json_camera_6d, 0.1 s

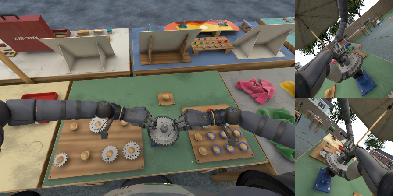R 140 137 601, -57 46 69, -82 -33 -46, 19, tips 16 29 124, 23 63 125, 6 63 125, -10 43 57, -22 41 51. L 13 131 606, 56 51 65, -82 25 51, 20, tips 15 -28 124, 24 -63 125, 6 -64 125, -10 -41 59, -22 -40 53. Base. Head -5 55. Camera 720, 0 -57 -82
{"right": {"position": [0.140, 0.137, 0.601], "rotation": [-0.021, 0.825, -0.564, -0.824, -0.333, -0.457], "gripper": 0.019, "thumb": [0.016, 0.029, 0.124], "index": [0.023, 0.063, 0.125], "middle": [0.006, 0.063, 0.125], "ring": [-0.010, 0.043, 0.057], "little": [-0.022, 0.041, 0.051]}, "left": {"position": [0.013, 0.131, 0.606], "rotation": [-0.093, 0.824, -0.559, -0.821, 0.254, 0.512], "gripper": 0.020, "thumb": [0.015, -0.028, 0.124], "index": [0.024, -0.063, 0.125], "middle": [0.006, -0.064, 0.125], "ring": [-0.010, -0.041, 0.059], "little": [-0.022, -0.040, 0.053]}, "base": [0.000, 0.000, 0.000], "head": [-0.079, 0.960]}

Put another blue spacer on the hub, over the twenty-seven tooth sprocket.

{"right": {"position": [0.155, 0.135, 0.598], "rotation": [-0.020, 0.825, -0.564, -0.825, -0.332, -0.458], "gripper": 0.020, "thumb": [0.015, 0.029, 0.125], "index": [0.023, 0.063, 0.125], "middle": [0.006, 0.064, 0.125], "ring": [-0.010, 0.039, 0.062], "little": [-0.022, 0.039, 0.055]}, "left": {"position": [-0.003, 0.127, 0.602], "rotation": [-0.094, 0.824, -0.559, -0.821, 0.254, 0.512], "gripper": 0.020, "thumb": [0.015, -0.028, 0.124], "index": [0.024, -0.064, 0.126], "middle": [0.006, -0.064, 0.126], "ring": [-0.010, -0.041, 0.063], "little": [-0.022, -0.040, 0.056]}, "base": [0.000, 0.000, 0.000], "head": [-0.078, 0.960]}
